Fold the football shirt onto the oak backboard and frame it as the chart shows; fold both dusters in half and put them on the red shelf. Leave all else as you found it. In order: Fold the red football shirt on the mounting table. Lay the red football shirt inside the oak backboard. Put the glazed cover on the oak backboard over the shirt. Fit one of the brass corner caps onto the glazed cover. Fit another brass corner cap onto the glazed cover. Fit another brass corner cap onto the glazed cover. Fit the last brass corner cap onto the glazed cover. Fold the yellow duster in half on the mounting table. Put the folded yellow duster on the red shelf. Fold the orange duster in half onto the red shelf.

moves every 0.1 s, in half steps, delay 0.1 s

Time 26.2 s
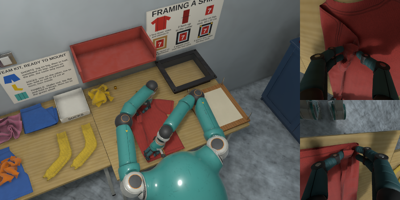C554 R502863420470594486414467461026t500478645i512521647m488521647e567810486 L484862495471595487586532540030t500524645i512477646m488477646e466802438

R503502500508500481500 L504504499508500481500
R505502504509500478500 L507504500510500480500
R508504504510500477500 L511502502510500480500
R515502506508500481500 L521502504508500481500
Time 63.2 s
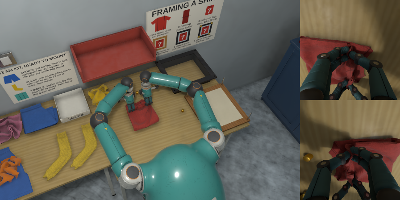C554 R497860513503600493541492409000t500493642i512508645m488508645e565807497 L467859500503600493459508591000t500507643i512490646m488490645e434798436

R501502502t500487503i500511502m500511501 Lt500514503i500491501m500490501
R500502503503500500500t500490503i500508501m500508501 L498502501503500500500t500511503i500493501m500494501
R498502501502500503500t500484502i500514501m500514501 L500502503503500500500t500516502i500487501m500488501
R500500500t500491500i500508500m500508500 Lt500509501i500492501m500492501
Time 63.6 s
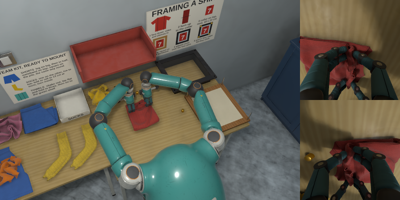C554 R496860513502600495541495409016t500483645i512516646m488516646e566807497 L467860500502600495459505591017t500517645i512484646m488484646e434797436

Rt500495500m500505500 L502500499501500502500t500505500
Li500498500m500498500
R499500498502500499500
hold
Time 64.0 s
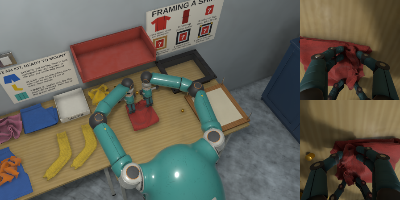C554 R497860514501600496541496409030t500476645i512523646m488523646e567808497 L467860500501600496459504591030t500524646i512477647m488477647e433797436

R500500500500500500500
hold
R498502504504500502500 L498500507504500502500
R494502509508500504500 L496502511507500502500
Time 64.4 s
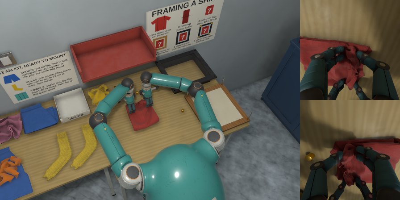C554 R497860513502600496541496409030t500476645i512523646m488523646e567807497 L467860500501600496459504591030t500524646i512477647m488477646e433797436

R494504515511500504500 L494504515511500504500
R492504519512500506500 L492504519514500505500
R490504523512500506500 L490502523514500505500
R488502524509500506500 L488502524511500504500
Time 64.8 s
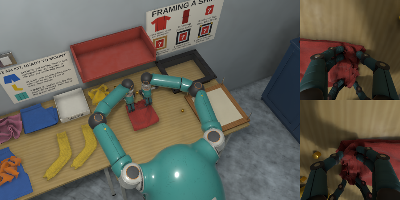C554 R495861517498600505541505409030t500476645i512523646m488523646e568808497 L465860504498600505459495591030t500524646i512477647m488477646e433797435

R488502524508500504500 L488502524508500504500
R490500523507500502500 L491502522508500504500
R490500517507500502500 L493500518507500502500
R494500512505500504500 L494500512504500502500
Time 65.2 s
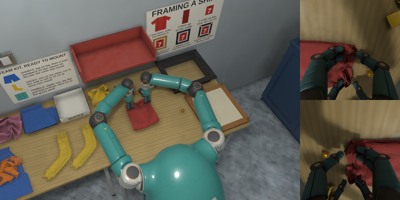C554 R492861522495599511541512410030t500476645i512523646m488523646e566808497 L463860509495599511459488590030t500524646i512477647m488477646e433797436

R498500507 L496500508
R500500503
hold
hold
hold
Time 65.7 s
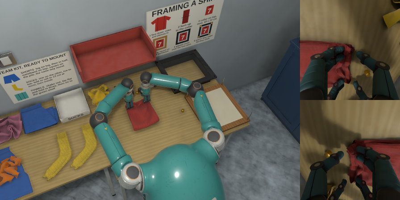C554 R492861524494599512541514410030t500476645i512523646m488523646e566808497 L462860510494599512459486590030t500524646i512477647m488477646e434797436

R500494497492500496500t500499500i500501500m500501500 L502494499492500496500t500501500i500499500m500499500
R502490493484500492500m500502500 L502490499484500492500m500498500
R503496488478500487500 L504498499477500490500t500501500
R505508484475500486500t500499500m500501500e463498491 L506508498474500489500
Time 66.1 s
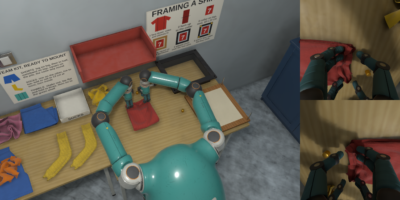C554 R492860523498600504541505409031t500475645i512524646m488524646e564808496 L462859510498600505459495591032t500525646i512476647m488476647e436798437

R503516488484500492500 L505518496481500492500
R502518496 L503520498
R500514500 L502514499
R500506500500500500500
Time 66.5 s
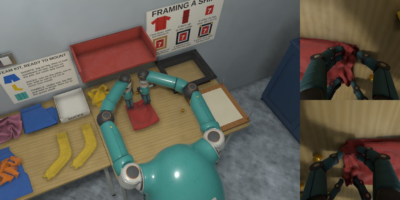C554 R493863520503600494541494409033t500475645i512524646m488524647e559808495 L463863509503600494459507591033t500525646i512476647m488475646e442802441

hold
Li500499500
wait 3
R500504500 L500504500
R500508500 L500506500
R500510500 L500508500
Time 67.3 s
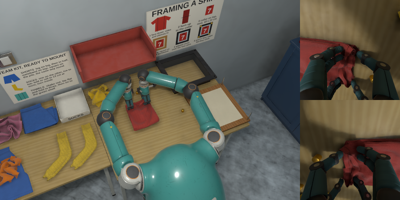C554 R493864520503600494541494409033t500474645i512524646m488524647e559809495 L463863509503600494459507591033t500525646i512476647m488476646e442802441

R500510500 L500508500
R500510500 Li500499500
R500508500 L500506500
R500508500i500501501 L500508500
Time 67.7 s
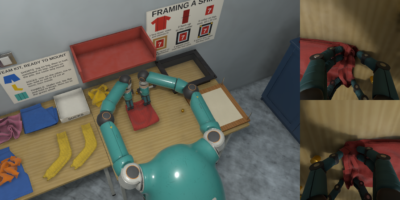C554 R493865520503600494541494409032t500474645i512524646m488524646e559810495 L463864509503600494459507591032t500525646i512476646m488476646e442803441

R500510500 L500508500
L500508500m500499501
Rm500501501 L500510500
Ri500502501
Li500498501m500498501
hold
hold
Ri500503501
hold
Rm500502501 Li500497502m500497502
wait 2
Lm500497501
Ri500503502
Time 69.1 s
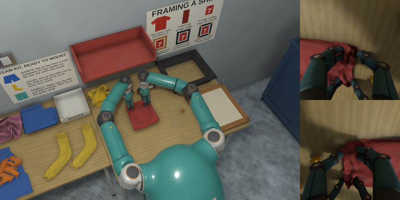C554 R493865520503600494541493409032t500474645i512524647m488524647e559810495 L463864509503600494459507591033t500525646i512476647m488476647e442803441

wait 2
Rt500502500i500501501m500500501 Lt500498500i500500501m500499501
R500510497t500503500i500498500m500498500 L500510497t500496499i500503499m500502499
R502510496t500507498i500494498m500495498 L502510496t500493498i500506499m500505499
R502510496t500512496i500490497m500490497 L502510496t500490497i500508498m500508498
R502510496t500515495i500488497m500488497 L500508497t500489496i500509498m500509498
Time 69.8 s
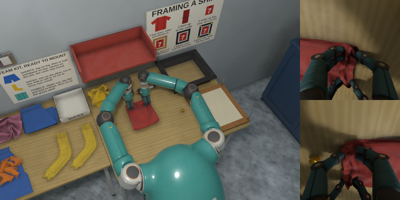C554 R493866519503600494541493409024t500479645i512521646m488521645e560810495 L464864508503600494459507591024t500520644i512480646m488480646e441803441

Rt500517493i500486496m500486496 L500508497t500485494i500513496m500513496
R502508499t500513495i500487497m500488497 L500510497i500511497m500511497
R503508498t500509497m500491498 Lt500491497i500509498m500509498
R503508498t500507498m500493499 L500508497t500494499
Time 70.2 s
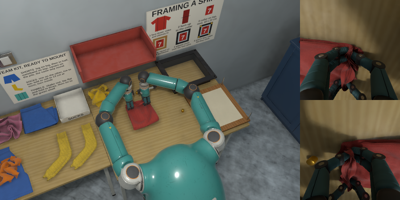C554 R494866518503600494541493409002t500492640i512511643m488510643e561810496 L464865508503600494459507591002t500508640i512489643m488489643e440803441

R503510498i500492498m500493498 L500508497t500493498i500508498m500508498
R503510498t500509497i500492498m500493498 L500510497t500491497i500509497m500509497
R503510498t500512495i500490497m500491497 L500510497t500489495i500511496m500511496
R502510496t500513494i500489496m500490496 L501510494t500488495m500511496
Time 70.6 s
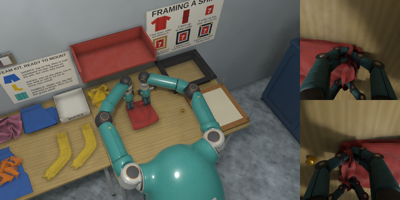C554 R494866518503600495541494409001t500491642i512509644m488509644e562810496 L465864507503600494459506591001t500508641i512490644m488490644e439802440

R504512495t500516492i500487495m500487495 L501510494500500500500t500486493i500513495m500513495
R504510495 L501510494t500485493m500513495
Rt500517492i500487495 L502510496m500514495
R503510498 L502510496i500513495
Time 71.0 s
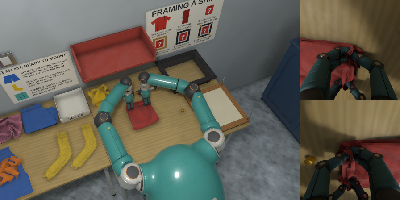C554 R494866517503600495541494409001t500491642i512509644m488509644e562810496 L465864506503600495459506591000t500507641i512491644m488490644e438802440

Ri500486494m500487494 Li500514494
Lt500484492m500514494
Rt500517491m500486494
hold
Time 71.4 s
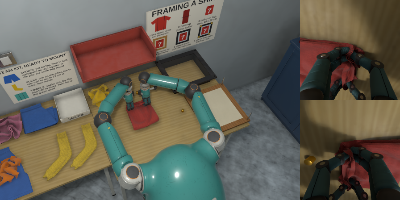C554 R494866517503600495541494409001t500491642i512509644m488509644e562810496 L465864506503600495459506591000t500507641i512492644m488491644e438802439

Lm500514494
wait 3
R502512499499500498500
R503510498 L499508498
R504504495 L502502496
R505496494500500500500 L504494492501500502500
R507484490 L504484489
R508474487503500500500 L505476486502500503500t500484492i500514494
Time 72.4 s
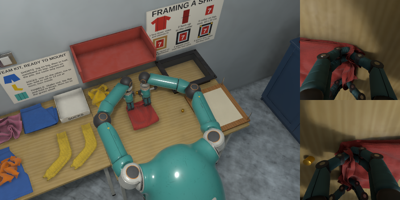C554 R495865516503600494541494409001t500491642i512509644m488509645e563810496 L465864505503600495459506591000t500507641i512492644m488491644e437801439

R508468484504500502500 L507468482502500503500
R511466482504500502500t500518491 L508464481502500503500
R511464482 L508464481503500500500m500515493
R510464480503500500500i500485493 L510464480503500500500
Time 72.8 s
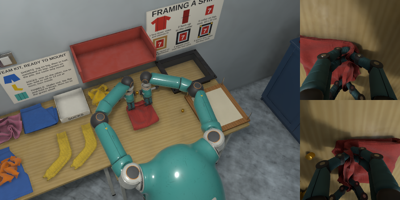C554 R496860513502600496541496409001t500491642i512509645m488509645e567807497 L466858502501600496459504591000t500506642i512492644m488491645e435797436

R510468480m500485493 L509470478t500484491i500515493
R510472483501500502500i500484493 L508474481501500502500
R506478485 L506478485
R504484489 L504484489501500502500
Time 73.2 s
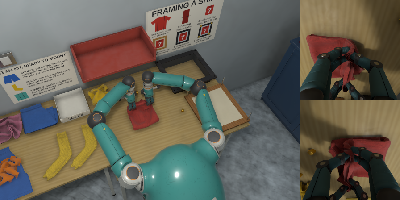C554 R499852509501600499541498409001t500492643i512509645m488509645e570803497 L469850497500600499458501591000t500506642i512492645m488491645e432792433

R502492493502500499500 L502492493
hold
R500500500500500500500
Rt500518490
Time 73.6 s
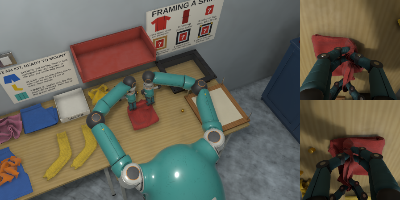C554 R499849507501600499541499409001t500491643i512509645m488509645e571802497 L469848496499600499458500591000t500506642i512492645m488491645e431791433

hold
R500502500
hold
R498506507 L498506507
R494510512 L494514512502500499500
R490516517 L492522519
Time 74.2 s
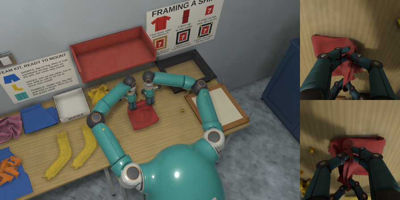C554 R499850508501600499541499409001t500491643i512509645m488509645e571803497 L469848496499600499459501591000t500506642i512492645m488491645e432791433

R488518521501500502500e492504499 L491526522
R488524524e489504498 L491532524502502499500
R486526525 L489536526
R488526524498500501500 L490534523
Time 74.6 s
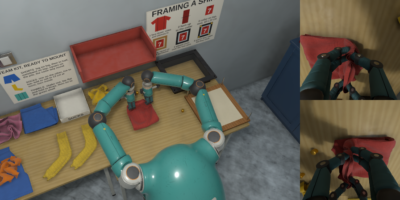C554 R497854512500600500541499409001t500491643i512509645m488509645e568804497 L467854501500600500459500591000t500506642i512492645m488491645e433795435

R490526520497500500500 L492534519
R494522515497500500500 L494526515
R496516511497500500500 L496522511
R496508505 L498512507
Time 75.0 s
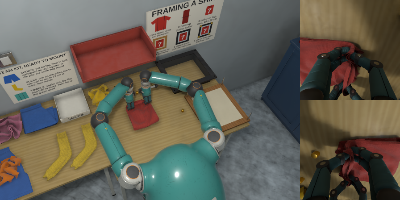C554 R495859516501600498541498409001t500491643i512509645m488509645e565807497 L465861505500600500459500591000t500506642i512492645m488491645e435799437

hold
R500500500
hold
Rt500517491i500485493
R500500500499500498500t500515493i500487495m500488495
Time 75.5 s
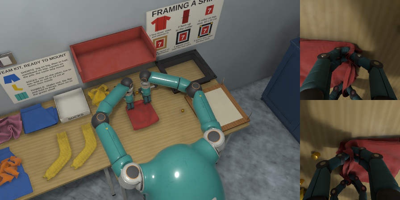C554 R494860517501600497541497409001t500491643i512509645m488509645e564808496 L465863506500600500459500591000t500506642i512492645m488491645e436800438

R498500501t500514493i500488495
Rt500510496i500491497m500492497
R498498504t500500499i500500499m500499500
R498498504499500498500t500490502i500509501m500508501
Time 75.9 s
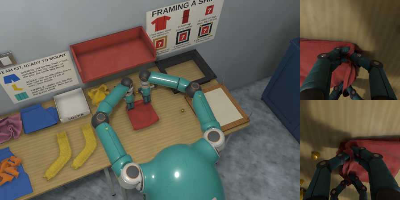C554 R494860517501600496541496409001t500491643i512509645m488510645e563808496 L465863506500600500459500591000t500506642i512492645m488491645e436800438

R497498502t500492502i500507501m500506501
R497500502497500500500t500483502i500515501m500515501
R498500504497500500500t500494501i500505500m500505500
R496500505t500490500i500510500m500511500
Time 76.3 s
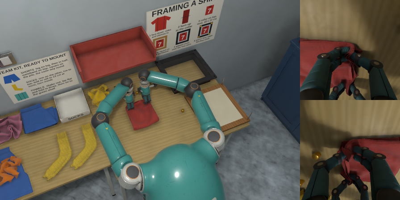C554 R494860518502600495541495409015t500484645i512516646m488515646e562807496 L465863506500600500459500591000t500506642i512492645m488491645e436800438

R495498504499500498500t500497500i500503500m500504500
R497498502498500497500t500489500i500511500m500511500
Rt500497500i500504500m500503500
R498500501t500491500i500510500m500510500
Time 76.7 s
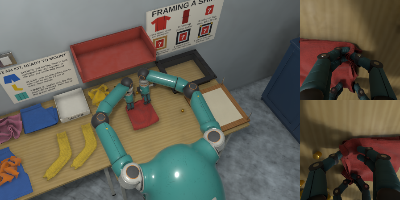C554 R493860519503600493541493409037t500472645i512526647m488526646e559807495 L465863506500600500459500591000t500506642i512492645m488491645e436800438

R500500503m500507500
Rt500494500
R498500501
hold
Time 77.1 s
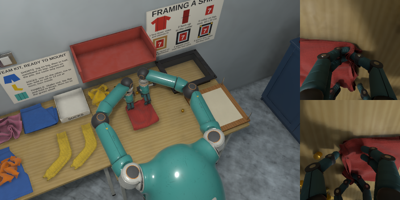C554 R493860519504600493541492409053t500464645i512535647m488535646e559807495 L465863506500600500459500591000t500506642i512492645m488491645e436800438

hold
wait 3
R500508500497500500500
R501516502
R500520503
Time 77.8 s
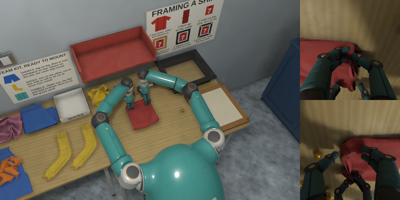C554 R493860519504600493541492409055t500463645i512536647m488536646e558808495 L465863506500600500459500591000t500506642i512492645m488491645e436800438

R500516503
R500510500
R500504500
hold
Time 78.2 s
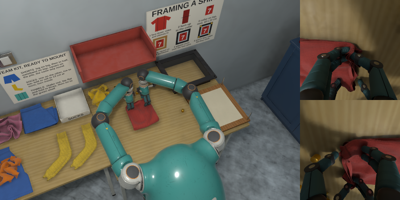C554 R493864519504600492541491409055t500463645i512536647m488536646e558810495 L465863506500600500459500591000t500506642i512492645m488491645e436800438

hold
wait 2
R500504500
R500508500
R500510500
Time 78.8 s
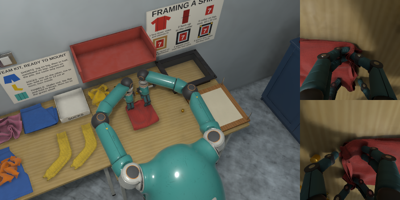C554 R493864520504600492541491409055t500463645i512536647m488536646e558810495 L465863506500600500459500591000t500506642i512492645m488491645e436800438

R502508499
R502508499
R500508500
R500508500
